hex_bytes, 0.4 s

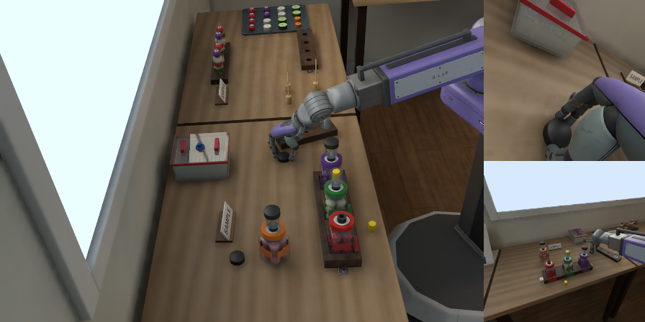R 34 1055 1292, 0 100 0, -85 1 52, 33, tips 15 20 122, 24 68 123, 6 68 123, -9 31 77, -18 32 69. Base. Camera 1071, -5 64 77, 100 9 0

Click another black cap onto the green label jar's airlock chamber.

800800800800800800D0D8027FF8057FE7DA7FB8027EC8038017F77DE80A7FF7BE800800800
